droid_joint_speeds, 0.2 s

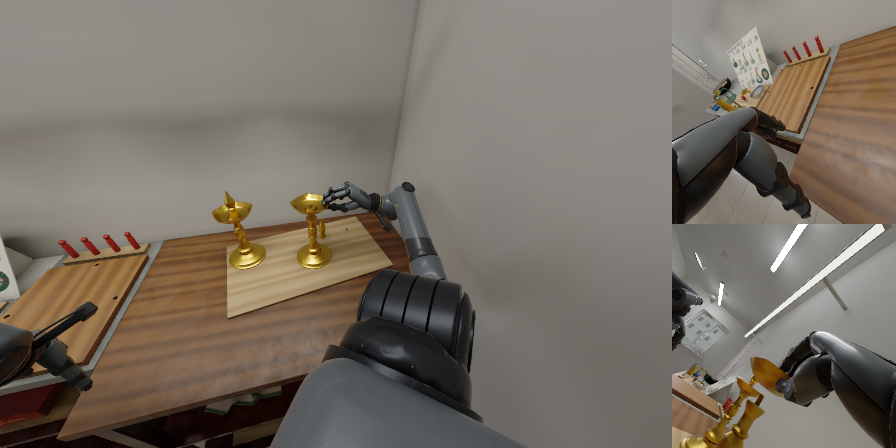R joints -16 38 63 80 137 -86 -77, 361 -608 235, 83 44 -35, 29 20 94, 0, tips 17 42 122, 25 59 125, 6 57 126, -14 43 56. L joints 82 40 -75 87 -124 71 -110, 606 -19 159, 0 0 -100, -100 0 0, 96, tips 17 13 122, 29 -106 123, 6 -107 125, -18 -107 121. Torso joints 713. Base. Head -65 38. Camera 87 -80 621, 33 -72 -61, -91 -42 0

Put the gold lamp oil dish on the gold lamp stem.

[0.03, -0.03, 0.00, -0.04, -0.03, -0.07, -0.12, 1.00, 0.000, 0.000, 0.000, 0.000, 0.000, 0.000, 0.000, 0.000, 0.000, 0.000, 0.000, 0.000, 0.00, -0.01, 0.00, -0.01, 0.00, 0.00, 0.00, 0.00, 0.000, 0.000, 0.000, 0.000, 0.000, 0.000, 0.000, 0.000, 0.000, 0.000, 0.000, 0.000, 0.000, 0.000, 0.000, 0.00, 0.00, 0.00]
